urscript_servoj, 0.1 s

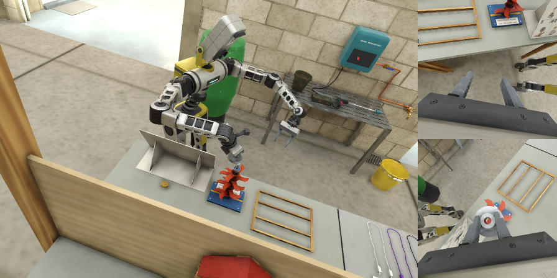R joints 109 64 -103 87 -54 73 -54, 496 -277 351, 16 55 -82, 96 -29 0, 30. L joints 87 32 -97 59 -59 70 -70, 576 145 219, -1 -50 -87, -100 1 0, 60. Torso joints 469. Base. Camera 811 -1104 1169, -37 65 -66, 76 62 18
servoj([1.9051, 1.1239, -1.8005, 1.5258, -0.9462, 1.2729, -0.9388]) # right
rq_move(185) # right
servoj([1.5256, 0.5507, -1.6854, 1.0240, -1.0357, 1.2234, -1.2287]) # left
rq_move(115) # left
set_torso([0.469])
set_base([0.000, 0.000, 0.0000])

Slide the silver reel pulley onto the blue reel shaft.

servoj([1.8635, 1.0420, -1.7928, 1.4554, -0.9435, 1.2356, -0.9450]) # right
rq_move(208) # right
servoj([1.5261, 0.5522, -1.6853, 1.0269, -1.0356, 1.2229, -1.2276]) # left
set_base([0.000, 0.000, -0.0002])
